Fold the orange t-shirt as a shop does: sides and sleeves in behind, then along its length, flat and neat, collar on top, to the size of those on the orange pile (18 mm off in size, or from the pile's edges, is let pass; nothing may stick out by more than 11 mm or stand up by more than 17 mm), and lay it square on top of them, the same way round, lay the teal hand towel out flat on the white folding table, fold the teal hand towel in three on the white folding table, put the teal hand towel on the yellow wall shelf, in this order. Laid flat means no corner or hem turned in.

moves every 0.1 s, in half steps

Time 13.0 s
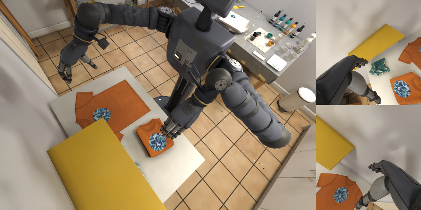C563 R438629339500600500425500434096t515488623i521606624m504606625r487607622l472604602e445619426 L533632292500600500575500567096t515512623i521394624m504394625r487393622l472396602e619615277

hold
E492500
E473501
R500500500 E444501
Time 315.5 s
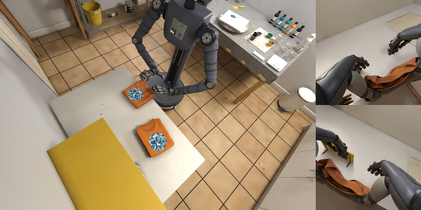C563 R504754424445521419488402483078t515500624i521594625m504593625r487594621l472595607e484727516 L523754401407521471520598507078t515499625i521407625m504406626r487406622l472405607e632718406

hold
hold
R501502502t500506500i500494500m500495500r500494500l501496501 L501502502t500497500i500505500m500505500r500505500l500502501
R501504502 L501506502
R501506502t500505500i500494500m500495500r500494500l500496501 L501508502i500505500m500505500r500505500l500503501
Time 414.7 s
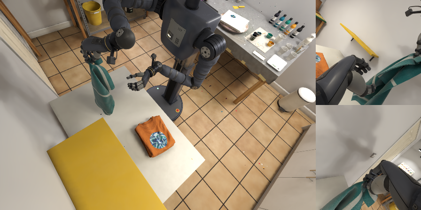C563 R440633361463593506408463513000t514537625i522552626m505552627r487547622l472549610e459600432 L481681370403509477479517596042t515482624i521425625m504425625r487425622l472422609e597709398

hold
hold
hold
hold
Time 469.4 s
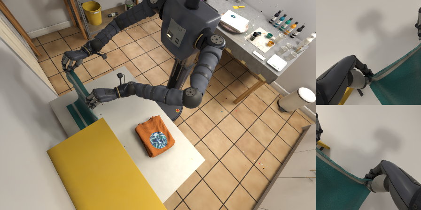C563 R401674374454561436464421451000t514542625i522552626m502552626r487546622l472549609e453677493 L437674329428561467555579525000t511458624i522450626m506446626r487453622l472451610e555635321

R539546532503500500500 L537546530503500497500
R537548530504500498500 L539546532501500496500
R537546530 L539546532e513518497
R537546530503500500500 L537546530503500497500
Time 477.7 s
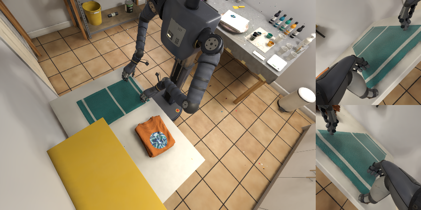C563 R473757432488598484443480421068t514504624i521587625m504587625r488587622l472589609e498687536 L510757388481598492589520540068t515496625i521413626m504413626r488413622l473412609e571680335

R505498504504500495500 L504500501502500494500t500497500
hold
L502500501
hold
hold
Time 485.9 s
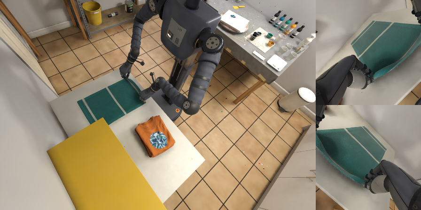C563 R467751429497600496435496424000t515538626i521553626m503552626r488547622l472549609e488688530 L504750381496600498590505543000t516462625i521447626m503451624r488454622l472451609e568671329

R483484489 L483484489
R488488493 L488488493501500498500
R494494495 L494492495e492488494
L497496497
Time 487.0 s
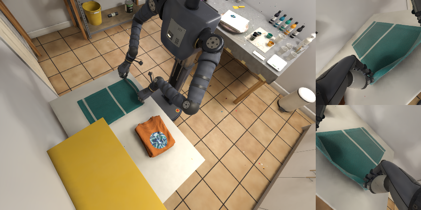C563 R465748428498600497435496424000t515538626i521553626m503552626r488547622l472549609e485688528 L502748379497600499590504543000t516462625i521447626m503451624r488454622l472451609e566668328

R494490495501500498500 L494492495
R488482490 L488482490
R480476486503500500500 L481474485501500498500
R476468483 L475468480501500496500
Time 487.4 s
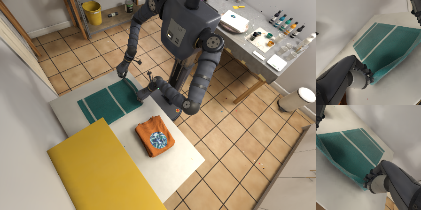C563 R462745426498600498435497424000t515537626i521553626m503552626r488547622l472549609e483688526 L499745378497600499590503543000t516462625i521447626m503451624r488454622l472451609e566666327

R474464478501500498500 L472466477
R471466476503500497500 L471466476501500498500e489466488
R469468475 L471468476501500498500
R469468475503500497500 L469468475501500496500
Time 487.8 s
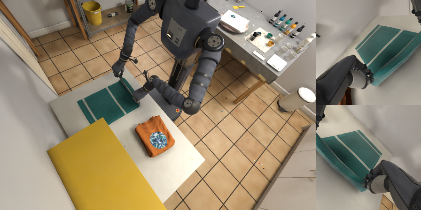C563 R456737421499600499435499424000t515537626i521553626m503552626r488547622l472549609e477687521 L493737372499600500590501543000t516462625i521447626m503451624r488454622l472451609e563659324

R468470476 L469470475
R466468475504500498500 L466468475503500497500
R465468474504500498500 L465468474504500495500
R464470471503500497500 L464470471e481464495
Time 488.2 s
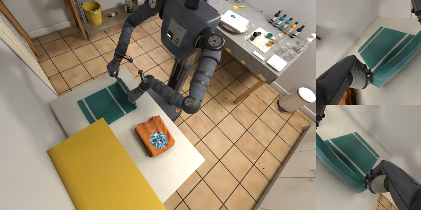C563 R450731416501600502435502424000t515537626i521553626m503552626r488547622l472549609e471687514 L487731368502600501590498543000t516462625i521447626m503451624r488454622l472451609e561653323

R463478472504500495500 L463478472501500496500e481472498
R465490474505500497500 L465492474502500494500e480482502
R468504473505502497500 L466504475502500494500
R468518473505502497500e484498463 L468516473502500494500
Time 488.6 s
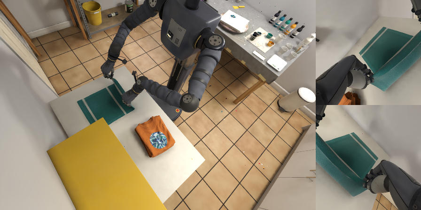C563 R441728410504600505435507424000t515537626i521552626m503552626r488547622l472549609e466687505 L478728361506600503590493543000t516462625i521448626m503451624r488454622l472451609e557649323

R468528473504500495500e486498463 L468526473504500493500
R466534475505500494500 L466536475504500493500
R468538476507500495500 L468540476502500494500
R469538477505500497500 L469538477502500494500
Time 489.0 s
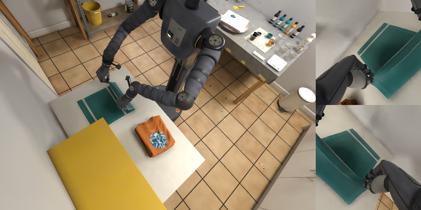C563 R435734405508599509435512425000t515537626i521552626m503552626r488547622l472549609e464687497 L472734356511599505590488543000t516462625i521448626m503451624r488454622l472451609e551651326

R474538478505500497500 L472536477502500494500
R474536478504500495500 L474536478504500495500
R475536480504500495500 L475538480504500495500
R478536482504500498500 L477536484502500494500
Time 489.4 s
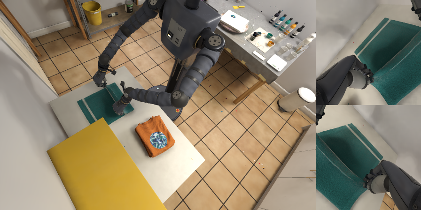C563 R428744400512598513436518425000t515538626i521552626m503552626r488547622l472549609e463688488 L465744351516598508589482542000t516462625i521448626m503451624r488454622l472451609e546655331

R481532485504500498500 L482532488501500496500
R486522491 L489522491500500497500
R494512495501500498500 L495512493501500498500e488500508
R498506499 L497506497e491498505
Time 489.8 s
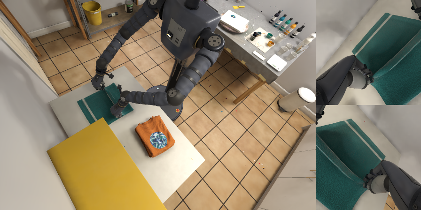C563 R425749397514598516436521426000t515538626i521552626m503552626r488547622l472549609e463688483 L462749349519598509588479542000t516462625i521448626m503451624r488454622l472451609e543657335

hold
hold
hold
R500502500 L501500498
R498504499499500502500 L500504497499500502500
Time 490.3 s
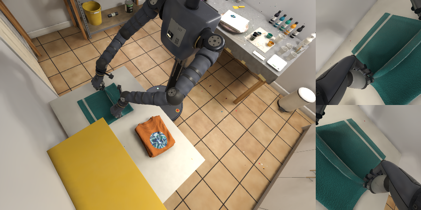C563 R425749397514598515436521426000t515538626i521552626m503552626r488547622l472549609e463688483 L462749349519598509588479542000t516462625i521448626m503451624r488454622l472451609e542657335

R497510497 L497510497
R495516496499500502500 L497516497499500502500
R495520496497500503500 L495520496497500503500
R494522498496500505500 L494522495496500505500
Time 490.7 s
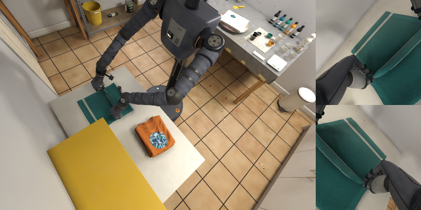C563 R424753396512598514436519425000t515538626i521552626m503552626r488547622l472549609e464689482 L461752348517598508589481542000t516462625i521448626m503451624r488454622l472451609e542659336

R495520496495500503500 L495520496498500506500
R497518497495500503500 L497518497498500506500
R498512499 L498514499
R498508499497500503500 L498508499497500503500
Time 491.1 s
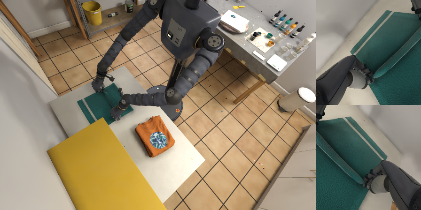C563 R423756396510599511436515425000t515538626i521553626m503552626r488547622l472549609e465690482 L460756347514599506589485542000t516462625i521448626m503451624r488454622l472451609e542662338

hold
hold
hold
R498500499t505538480i498480490m501491495r499503501l499502501 L498500499502500501500t504463481i498521490m501506497r499497500l499498501
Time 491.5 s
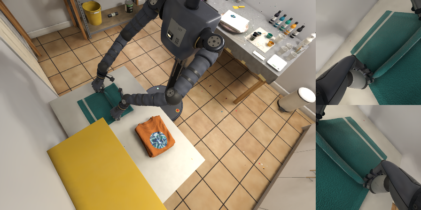C563 R423757396509599510436513425000t515538626i521553626m503552626r488547622l472549609e466690482 L460757347512599505590487542000t516462625i521447626m503451624r488453622l472451609e542662338

R497500497499500502500t502515493i500501499m501506499r499510501l497514503 L497500497500500503500t501486493i500502498m501491501r499486502l497490502
R495498496496500502500t500486499i500520500m501518500r498527501l499527502 L497500495497500503500t499514500i500481500m500478502r498471501l499473501
R495498496496500502500t500473500i499523500m501521500r499528501l501527499 L495500496497500503500t499526500i500475499m500475501r499472500l501471499
R494500498497500503500t500470500i499519498m500517499r501517499 L495498496499500504500t499530500i499476498m501482499r501482498
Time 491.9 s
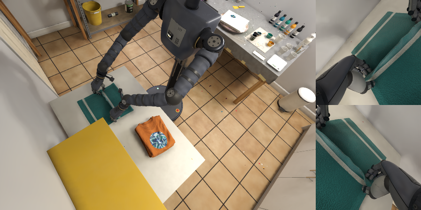C563 R422757395508599508435511424026t515528625i521569627m504568626r486571623l471574611e466690482 L459757346510599505590489543026t515473625i521432626m503432626r486428623l471426611e542663338

R494500498497500503500t500485500i500512499m500512500r502509498l502508498 L495498496499500504500t500516499i500487499m501488499r502492498l502491498
R495498496497500503500i500505499r501505499l501504499 L497498495497500503500t500504500i500496500
R495498496497500503500 L495500496497500503500
R495500496496500502500t500501500m500501500r500502500 L494500498499500504500r500499500
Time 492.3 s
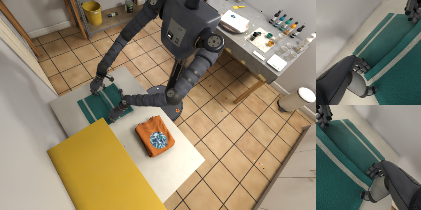C563 R421757394505600506435508424053t515512625i521580625m504580626r487580622l472582609e466690482 L458757345508600503590492543053t515488625i521419625m504420625r488420621l472418609e543663338

R494500498496500502500 L495500496499500504500t500499500
R494500498497500503500 L497498495497500503500
R494500498497500503500 L497498495497500503500
R495500496496500502500 L495500496499500504500
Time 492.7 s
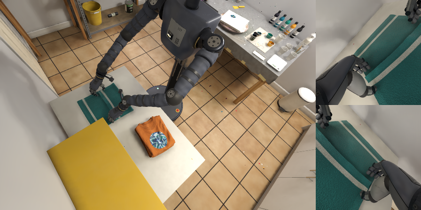C563 R419757393503600504435505424052t515513624i521580625m504580625r487581622l472583609e466691482 L456756344504600502590495543052t515487625i521419625m504420625r488419621l472417609e543664338

R495498496497500503500 L495500496499500504500
R497498497497500503500 L495500496497500503500
R495500496495500503500 L495500496497500503500
R494500498 L495498496499500504500
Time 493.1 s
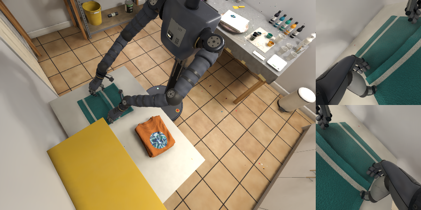C563 R418757392501600501435501424052t515513624i521580625m504580625r487581622l472583609e466691482 L455756343502600501590498543052t515487625i521419625m504420625r488419621l472417609e543665338

R494500498497500503500 L495498496499500504500
R497498497
hold
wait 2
R500494500t500509500i500492500m500491500r500492500l500494500 L500496500t500492500i500508500m500508500r500508500l500506500
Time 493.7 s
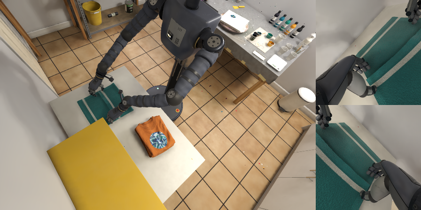C563 R417756392500600500435500424052t515513624i521580625m504580625r487581622l472583609e466691482 L455756343500600500590500543052t515487625i521419625m504420625r488419621l472417609e544665338

R500488500t500505500i500498501m500499500r500494500 L500490500t500496500i500502500m500501500r500506500l500505500
R498480499t501517497i500492499m500496499r500494500l500494500 L500478497t501483497i500508499m500504499r500505500l500505500
R497472497t500504500i500495500m500495500r500495500l500495500 L498472496t500496500i500505500m500505500r500505500l500505500e500478487
R494468495t500502500m500495500 L494468495t500497500m500504500l500505500e497472487
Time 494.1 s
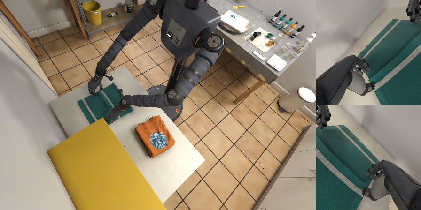C563 R417753392500600500435500424034t515525623i521573625m504576625r488574622l472576609e466690483 L455753343500600500590500543035t516475623i521426625m504424624r488426621l472423609e544662336

R489468491501500498500m500496500 L489468491t499502501i500503500m500504501
R483472489t501512498i500494499m500497499 L485472487500500497500t500492498i500505499m500501500
R480478486501500498500t500500501i500499500m500499500 L481478485t502478494i499511497m500505499
R485488487t500507498i500495499m500497499 L483486489501500498500t500497500i500502500m500501500
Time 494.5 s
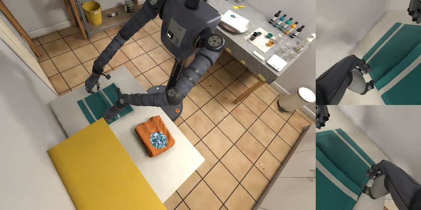C563 R414746390501600501435501424024t516530623i521568625m504570625r488571622l472573609e463688480 L451746340501600500590499543020t516467622i521435624m504430625r488430621l472428609e542658336

R489492491t499494501i500502501m500500501 L488492493t499509502i500496501
R497496495 L495496496
hold
hold
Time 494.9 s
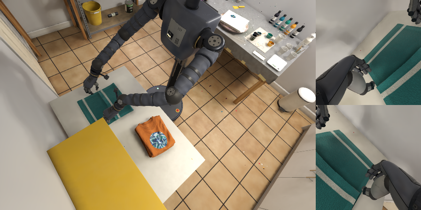C563 R412745388501600501435501424030t515525624i521569626m504570626r488571622l472573609e462687478 L450745339501600501590498543030t515475624i521431625m504430625r488430621l472428609e541657336

hold
B504500499
B516500497
B531500495
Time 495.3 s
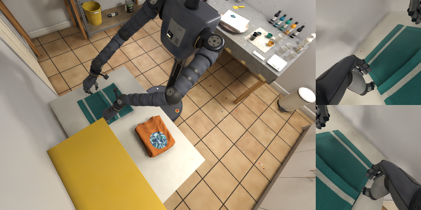C563 R411745388501600500435501424030t515524624i521569626m504570626r488571622l472573609e460687477 L448744339501600500591499542030t515476624i521431625m504430625r488430621l472428609e538657335

B541500494
B543500494
B535500495
B521500497
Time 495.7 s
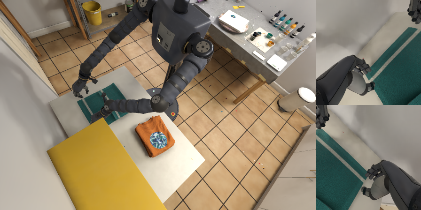C563 R394746379502600501433502426030t515524624i521569626m504570626r488571622l472573609e447687469 L430746329502600501591498541031t515476624i521431625m504430625r488430621l472428609e523657325

hold
hold
hold
hold
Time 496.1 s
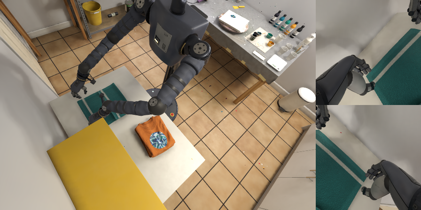C563 R394745379501600501433501426030t515524624i521569626m504570626r488571622l472573609e446687469 L430745329501600501591499541031t515476624i521431625m504430625r488430621l472428609e522657322

hold
hold
hold
hold
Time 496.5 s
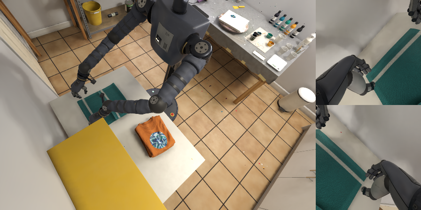C563 R393746378501600501433502426030t515524624i521569626m504570626r488571622l472573609e446687468 L429746328502600501591498540031t515476624i521431625m504430625r488430621l472428609e521657324

hold
hold
hold
hold
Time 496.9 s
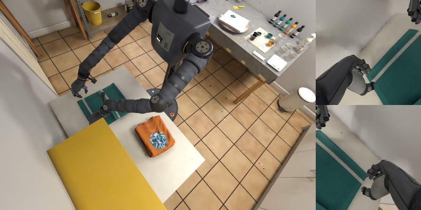C563 R394745379501600501433501426030t515524624i521569626m504570626r488571622l472573609e446687468 L430745329501600501591499540031t515476624i521431625m504430625r488430621l472428609e521657324

Re496510502 Le502504494
Re495516504 Le503508490
Re494520505 Le504510488
R500494500e494522505 L500494500e504510488
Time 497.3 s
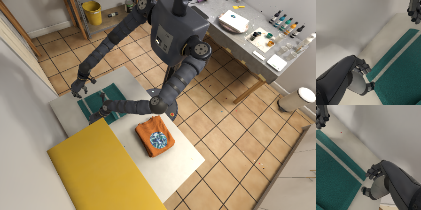C563 R394745379501600501433501426030t515524624i521569626m504570626r488571622l472573609e445690469 L430745329501600501591499540031t515476624i521431625m504430625r488430621l472428609e522659322

Re494526505 Le505512486
Re491528505 Le505514486
Re489528504 Le505516486
Re489530504 Le505516486
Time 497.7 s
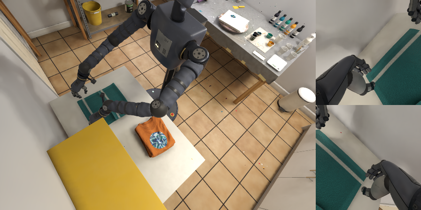C563 R394745379501600501433501426030t515524624i521569626m504570626r488571622l472573609e443696470 L430745329501600501591498540031t515476624i521431625m504430625r488430621l472428609e523662319

Re490530503 Le504516488
Re490530503 Le504516488
Re489530501 Le506516489
Re489530501 Le506518489
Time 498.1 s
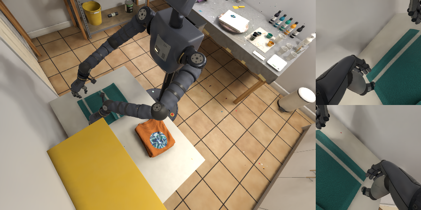C563 R394745379501600501433501426030t515524624i521569626m504570626r488571622l472573609e441703471 L430745329501600501591499541031t515476624i521431625m504430625r488430621l472428609e524666317

Re490530500 Le505518491
Re490526500 Le503516492
Re491522498 L500500500e502514494
R500502500e493520499 Le504512495
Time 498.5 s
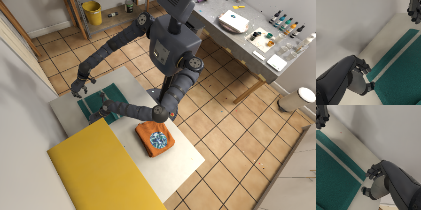C563 R394745379501600501433501426030t515524624i521569626m504570626r488571622l472573609e439709471 L430745329501600501591498540031t515476624i521431625m504430625r488430621l472428609e525669315

Re496516499 Le502510497
Re496512499 Le501508498
L500502500
L500502500
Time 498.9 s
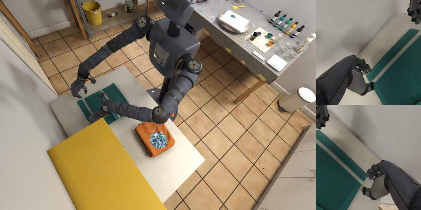C563 R394745379501600501433501426030t515524624i521569626m504570626r488571622l472573609e438711471 L430745329501600501591498541031t515476624i521431625m504430625r488430621l472428609e525671314

hold
hold
R498502496 L498500496
R494502488 L495502491500498500500
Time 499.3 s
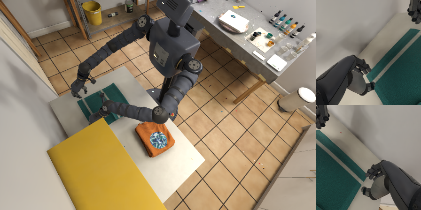C563 R393745378501600501433501426030t515524624i521569626m504570626r488571622l472573609e438711470 L430745328501600501591498541031t515476624i521431625m504430625r488430621l472428609e525671314

R489504479501500498500 L491504483501498498500
R484508472 L488508476502496497500
R482514471504502498500 L486514472501494496500
R481518472504502498500 L485520473500494497500
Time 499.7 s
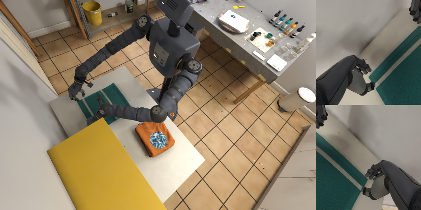C563 R390748373503600503433504426030t515524624i521569626m504570626r488571622l472573609e438710463 L427748323504600502590496544031t515476624i521431625m504430625r488430621l472428609e523672316

R483520476 L485522481501496498500
R487522485501502498500 L488526486501496498500
R490526490 L492526491
R494528495 L495528494
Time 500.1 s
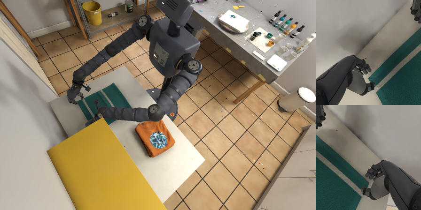C563 R387753369504600504432506427030t515524624i521569626m504570626r488571622l472573609e438709457 L425753320505600503589494546031t515476624i521431625m504430625r488430621l472428609e520676319

R497522498 L495522496
R498514499 L497514500
R500506500
hold
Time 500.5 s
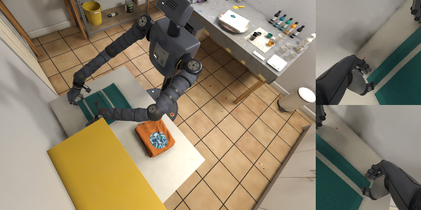C563 R387756369504600504432505427030t515524624i521569626m504570626r488571622l472573609e439710456 L424756320505600502589495546031t515476624i521431625m504430625r488430621l472428609e519678321

hold
hold
R497508498 L500508500
R495516496 L498514499
R495518496 L498518499
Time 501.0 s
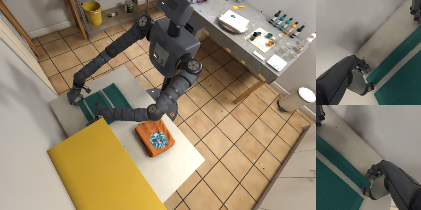C563 R386757369504600504432505427030t515524624i521569626m504570626r488571622l472573609e439710455 L424757320505600502589495546031t515476624i521431625m504430625r488430621l472428609e519679321

R495516496 L498516499
R497510498 L500510500
hold
L500502500
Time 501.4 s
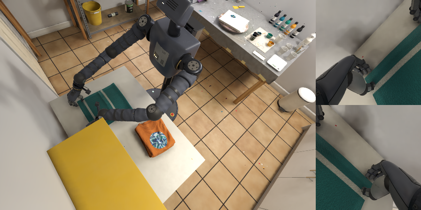C563 R385759368504600504432505427031t515524624i521569626m504570626r488571622l472573609e440710454 L424760319505600502589495546031t515476624i521431625m504430625r488430621l472428609e519681322

Ri500501500
Lt501501500
Rt501500500
Rt500505500i500494500m500494500r500494500l500495500 L502502501t501496500i500504500m500505500r500504500l500505500
R502502501 L503502502
R503502502t500505500i500494500m500494500r500494500l500495500 L503502502i500504500m500505500r500505500l500505500
